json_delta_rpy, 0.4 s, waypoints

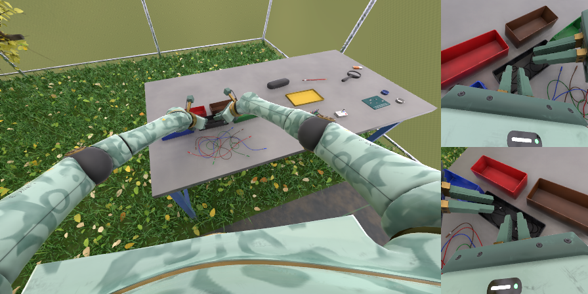R 669 -67 891, 43 60 -67, 81 -58 1, 13. L 654 4 892, 61 -43 -66, -59 -81 -1, 13. Camera 119 -10 1420, 56 -8 -82, -13 -99 0

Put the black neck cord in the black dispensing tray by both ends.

{"right": {"position": {"x": -4.6, "y": -15.9, "z": 43.2}, "rotation": {"roll": 1.5, "pitch": -1.2, "yaw": -0.1}, "grip": 0.29}, "left": {"position": {"x": -9.8, "y": 13.1, "z": 42.6}, "rotation": {"roll": -1.4, "pitch": -1.3, "yaw": 0.0}, "grip": 0.29}}
